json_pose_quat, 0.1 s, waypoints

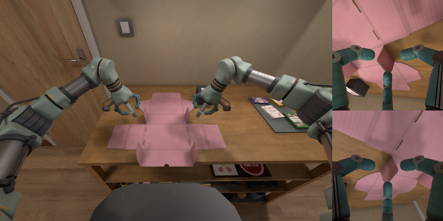R 573 -168 94, 1 32 -95, 0 95 32, 48, tips 0 -32 133, 28 16 133, -28 16 133. L 575 153 94, 0 -32 -95, 1 95 -32, 48, tips 0 32 132, 28 -16 132, -28 -16 133. Base. Head -1 42. Camera 111 -1 530, 74 -1 -67, -1 -100 0
{"right": {"position": [0.573, -0.168, 0.094], "rotation": [0.003, 0.003, 0.987, 0.162], "gripper": 0.048, "thumb": [0.000, -0.032, 0.133], "index": [0.028, 0.016, 0.133], "middle": [-0.028, 0.016, 0.133]}, "left": {"position": [0.575, 0.153, 0.094], "rotation": [0.000, -0.005, -0.987, 0.163], "gripper": 0.048, "thumb": [0.000, 0.032, 0.132], "index": [0.028, -0.016, 0.132], "middle": [-0.028, -0.016, 0.133]}, "base": [0.000, 0.000, 0.000], "head": [-0.011, 0.733]}

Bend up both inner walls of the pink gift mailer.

{"right": {"position": [0.542, -0.204, 0.080], "rotation": [0.001, 0.003, 0.994, 0.113], "gripper": 0.049, "index": [0.027, 0.016, 0.133], "middle": [-0.027, 0.016, 0.133]}, "left": {"position": [0.545, 0.189, 0.080], "rotation": [0.001, -0.006, -0.993, 0.115], "gripper": 0.049, "index": [0.028, -0.016, 0.133]}, "head": [-0.013, 0.731]}
